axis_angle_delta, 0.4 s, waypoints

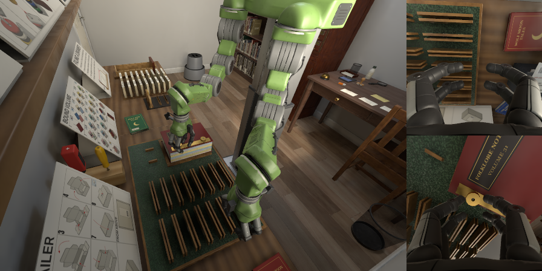R 478 159 118, 0 0 -100, -87 -50 0, 33, tips 18 -25 147, 18 24 147, -18 24 146, -18 -24 146. L 436 546 142, 0 1 -100, -1 100 1, 36, tips 18 27 131, 18 -26 131, -18 -26 130, -18 26 131. Base. Camera 655 717 695, -33 -67 -66, -91 40 5

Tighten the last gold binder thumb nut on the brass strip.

right position: 0.0 0.0 0.0; rotation: -0.37 -0.09 -0.92 0.2; gripper: 2.3; thumb: 0.0 0.6 -0.1; index: 0.0 -0.6 -0.1; middle: 0.0 -0.8 0.0; ring: 0.0 0.8 0.0
left position: 0.0 0.0 0.0; rotation: 1.00 -0.05 -0.05 0.1; gripper: 3.6; thumb: 0.0 0.0 0.1; index: 0.0 -0.1 0.0; middle: 0.0 0.1 0.0; ring: 0.0 0.0 0.0
base: 0.0 0.0 0.0
